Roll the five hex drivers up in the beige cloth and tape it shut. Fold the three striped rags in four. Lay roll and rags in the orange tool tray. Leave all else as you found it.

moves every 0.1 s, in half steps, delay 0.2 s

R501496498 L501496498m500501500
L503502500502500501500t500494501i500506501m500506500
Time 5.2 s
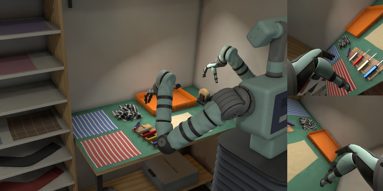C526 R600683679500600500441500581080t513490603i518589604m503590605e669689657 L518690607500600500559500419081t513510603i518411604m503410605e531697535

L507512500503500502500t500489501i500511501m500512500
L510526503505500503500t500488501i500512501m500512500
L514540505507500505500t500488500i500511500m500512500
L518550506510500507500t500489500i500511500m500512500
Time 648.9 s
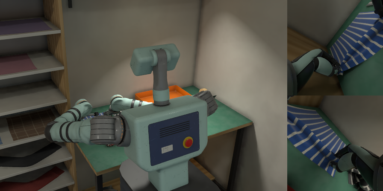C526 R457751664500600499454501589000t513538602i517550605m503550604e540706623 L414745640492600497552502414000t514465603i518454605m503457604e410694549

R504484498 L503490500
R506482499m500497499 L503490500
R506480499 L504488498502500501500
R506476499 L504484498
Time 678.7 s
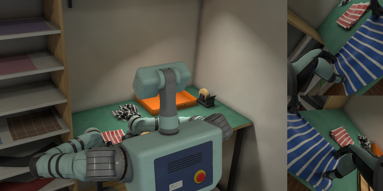C526 R486751597506599487453514587052t513507605i518572605m503572605e570703584 L443751573505599491548489413051t513492605i518428605m503428605e411696494

R497500505492500497500m500505501
R497500505492500497500 Li500498501
R497502505492500497500 Lm501500500
R498502506492500497500i501500500
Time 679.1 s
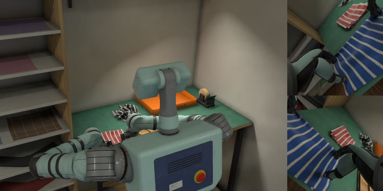C526 R486750598509598483453519586052t513507605i518572605m504572605e569702584 L443751573505599491548490413051t513492605i518428605m503429606e411696494

R498500506494500498500 Li500498500m501501500
R498502503495500497500
R499502502m499506501 Lm500501500
Ri500502501 Li500499500
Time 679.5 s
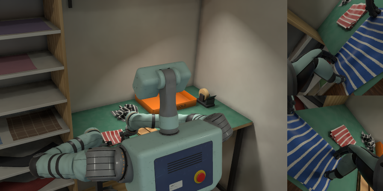C526 R485750599511597479453523585051t513507605i518571605m504571605e567701585 L443751573505599491548490413051t513492605i518429606m504429606e411696494

hold
Rm500507501
Rt500501500i500501500m500502501 Lt500499500i500499500m500502500
R501502498i500502499m500500499 L501500498t500498500i500501500m500501500
R501500498t500506499i500498499m500498499 L501498498t500493500i500504500m500503500
R501496498t500503500m500497500 L501494498t500498500i500503500m500502500
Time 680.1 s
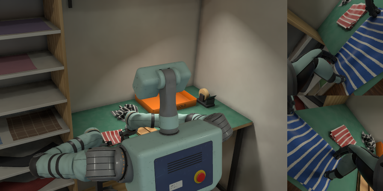C526 R485750599512597479454524585050t513508605i518570606m503571605e566700585 L443751573505599491548490413049t513492605i518429605m503430606e411696494

R501492498t500505500i500497500 L501490498t500495500i500504500m500503500
R502488497500498500500t500499500i500499500 L502488497t500501500i500501500m500501500
R501486496t500499500 L502486497502502501500
R499486492500490503500 L500484500503510502500
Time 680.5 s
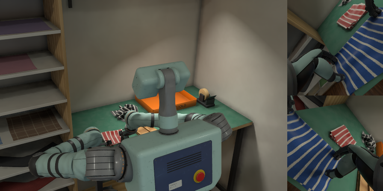C526 R485749599512597478453525585043t513512604i518568605m503568605e566700585 L443750573505599490548489413042t513487605i518433605m503432606e411696494

R496486488500482503500 L499486502503516502500
R494486484502476501500 L499486502503522502500
R491484481502470501500 L499486502506528502500
R491484479502466501500 L498486503509530501500
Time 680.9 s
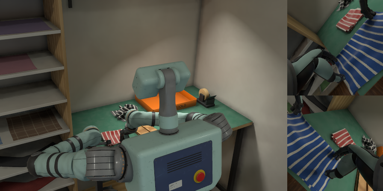C526 R484746597513597481443523579045t513511604i518568605m503568605e567699585 L442747573502600492538492408044t513489605i518432605m503432606e409694492

R491484479502466501500 L498486503509530501500
R491484479503466502500 L499486502509532501500
R492486480502466504500 L499486502507532500500
R492486480500468503500 L498486503507530500500
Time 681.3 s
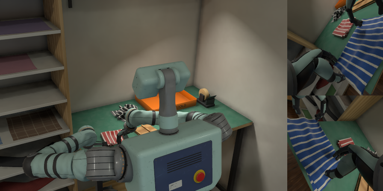C526 R482743593516598487424521562045t513511604i518568605m503568605e567698586 L442744574500600498515498401044t513489605i518432605m503432606e406692488

R492484480500468503500 L498486503507530500500
R491484479500466503500 L496486502508530499500
R491486479500466503500 L496486502508530499500
R491488479500468503500 L499488502508532499500
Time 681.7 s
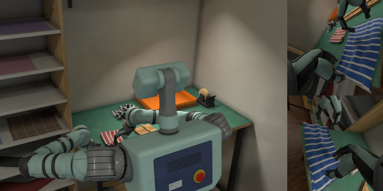C526 R480741589517598492410519540045t513511604i518568605m503568605e567698586 L441742576500600504491504400044t513489605i518432605m503432606e404690485

R488490479500470500500 L499490502508532499500
R483494478500470500500 L499494504510530497500
R480496476498470499500 L498498506511530495500
R477498477500470497500 L498500506511532495500
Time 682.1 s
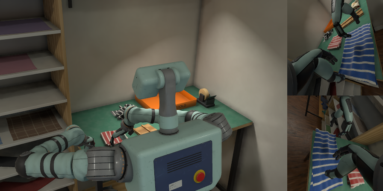C526 R477739585518598497403518517045t513511604i518568605m503568605e565697586 L440740577503599510468511406044t513489605i518432605m503432606e403687483

R476498475500470497500 L497502505511532495500
R477498477500472497500 L498502506509532494500
R477500477501472498500 L498500506509532494500
R477500477501470498500 L500498507510532493500
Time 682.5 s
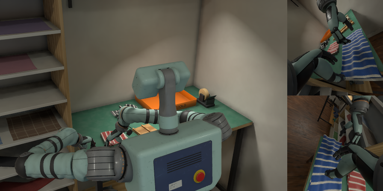C526 R471739580521598500402521495045t513511604i518568605m503568605e558697585 L440741579511598516447519417044t513489605i518432605m503432606e404689484

R477498477500470497500 L498500506510532493500
R477498477501472498500 L498500506510532493500
R477498477501472498500 L500500507509532491500
R479498478501472498500 L500500507507530493500
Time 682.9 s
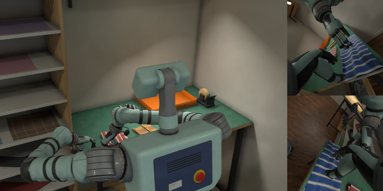C526 R466740575522597506406523473045t513511604i518568605m503568605e550696583 L439741580521596520430529434044t513489605i518432605m503432606e407696486

R481498479501474498500 L501500506506528492500
R486498482501480498500 L501498506505522493500
R489498487500486500500 L502498504503516495500
R496498492500492500500 L503498500501508498500
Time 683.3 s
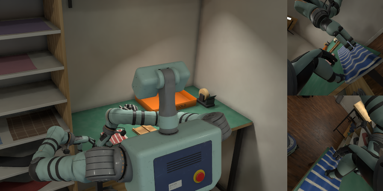C526 R461740571522597511414524456045t513511604i518568605m503568605e543695580 L439742582531593519420536452044t513489605i518432605m503432606e412699493

hold
R503496500
hold
L503496500
hold
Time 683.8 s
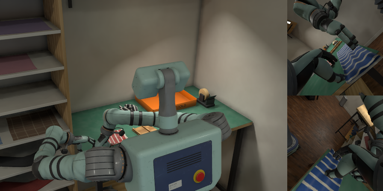C526 R460740570522597511415525453045t513511604i518568605m503568605e542695579 L439742582532593518419537455044t513489605i518432605m503432606e413699495

hold
R505496496 L503496495 B501500500
R507496493 L505496493 B503500500
R506498492 L506498492 B504500500
R507498490 L507500490 B505500500
R509498487 L510498485 B507500500
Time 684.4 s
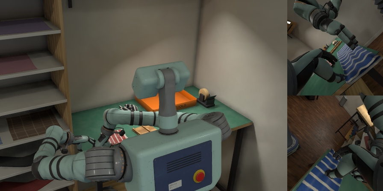C526 R460740570522597511415525453045t513511604i518568605m503568605e542695580 L439742582532593518419537455044t513489605i518432605m503432606e412700495

R512496484 L510496483 B509500500
R511498481 L511496481e491496489 B510500500
R512498479 L514496480 B511500500
R515496479 L515496479 B512500500
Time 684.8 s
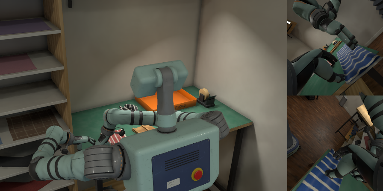C526 R460740570522597511415524453045t513511604i518568605m503568605e542696584 L439742582532593518419537455044t513489605i518432605m503432606e408700494

R516496477 L515498476 B513500500
R516498474 L516496474500502500500 B514500500
R517498473 L517496473 B515500500
R517498473 L517496473 B516500500
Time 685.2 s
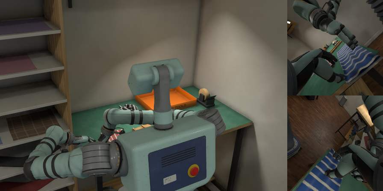C526 R460740570522597512415525453045t513511604i518568605m503568605e541697590 L439742582532593518419537455044t513489605i518432605m503432606e404700494

R517498473 L518498471 B516500500
R518496471 L518498471 B516500500
R518496471 L518496471 B516500500
R518496471 L518496471 B516500500
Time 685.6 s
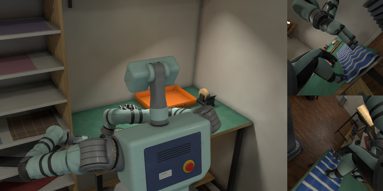C526 R460740570522597512415524453045t513511604i518568605m503568605e539698596 L439742582532593518419537455044t513489605i518432605m503432606e398700494

R518498471 L518496471 B516500500
R518498471 L517496473 B516500500
R517496473 L517498473 B516500500
R516496474e502510497 L517498473 B515500500
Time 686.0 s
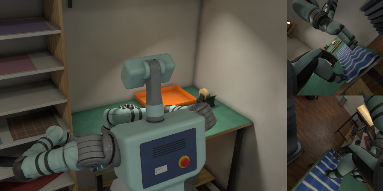C526 R460740570522597512415524453045t513511604i518568605m503568605e537698603 L439742582532593518419537455044t513489605i518432605m503432606e393700495

R516498474 L516496474 B514500500
R515498476 L515496476 B513500500
R515496479 L515496479e496494488 B512500500
R514496480 L515498479e497494490 B511500500
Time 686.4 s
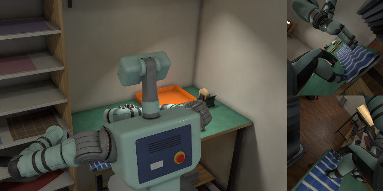C526 R460740570522597511415524453045t513511604i518568605m503568605e535700608 L439742582532593518419537455044t513489605i518432605m503432606e389700496

R513498482 L513498482 B510500500
R512498484 L510498485 B509500500
R509496487 L509496487 B507500500
R507496490 L508496489 B506500500
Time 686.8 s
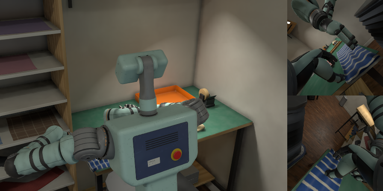C526 R460740570522597511415525453045t513511604i518568605m503568605e534700611 L439742582532593518419537455044t513489605i518432605m503432606e387699496

R506498492 L507496490 B505500500
R505498493
hold
L502496497
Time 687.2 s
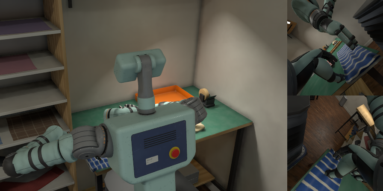C526 R460740570522597511415525453045t513511604i518568605m503568605e532700613 L439742582532593518419537455044t513489605i518432605m503432606e385699497

hold
L503498500
hold
hold
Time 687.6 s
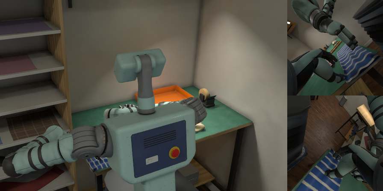C526 R460740570522597511415525453045t513511604i518568605m503568605e532700613 L439742582532593518419537455044t513489605i518432605m503432606e385699497

hold
R495498494503500495500 L500496497502500497500
R482500487508500489500 L496498495506500492500
R471504482510500483500 L493500493508500486500
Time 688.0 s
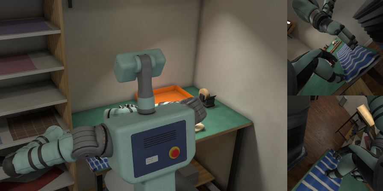C526 R460740570522597512415525453045t513511604i518568605m503568605e530700613 L439742582533593518419537455044t513489605i518432605m503432606e385699497

R463504476512500479500 L490500490510500483500
R460504474513500478500 L490500490511500481500
R461504475513500478500 L493500490511500481500
R467506477514500480500 L494502491509500484500
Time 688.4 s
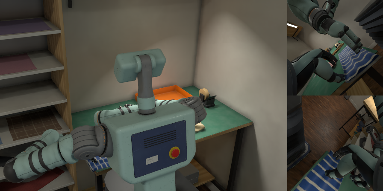C526 R453742566536591519420541456045t513511604i518568605m503568605e514693607 L437742581543587524424549458044t513489605i518432605m503432606e388705492

R472510480512500484500 L496508492508500486500
R484516488507500490500 L498516496504500491500
R495522494502500497500 L501522498
R500526500 L503524500500500500500
